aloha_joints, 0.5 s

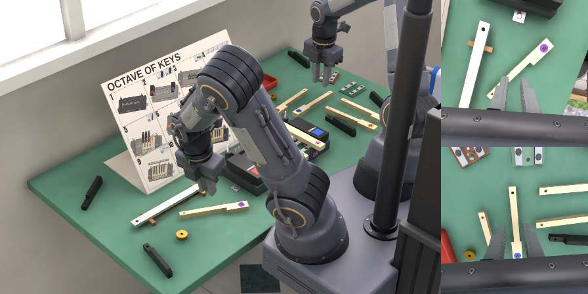R joints 9 28 -13 94 -16 52 78, 461 -376 77, 0 0 -100, -100 -1 0, 25. L joints 22 10 18 130 -16 38 -72, 329 208 84, 5 -23 -97, -98 -19 0, 18. Torso joints 470. Base. Camera -620 1057 1132, 59 -55 -59, -70 -72 -2
[0.391, 0.176, 0.316, 2.271, -0.281, 0.664, -1.256, 0.16, 0.157, 0.493, -0.231, 1.642, -0.281, 0.912, 1.363, 0.23, 0.470, 0.000, 0.000, 0.000]

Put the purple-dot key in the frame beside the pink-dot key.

[-0.276, 0.202, -0.024, 2.387, -0.520, 0.666, -0.016, 0.62, 0.157, 0.493, -0.231, 1.642, -0.280, 0.912, 1.363, 0.23, 0.470, 0.000, 0.000, 0.000]
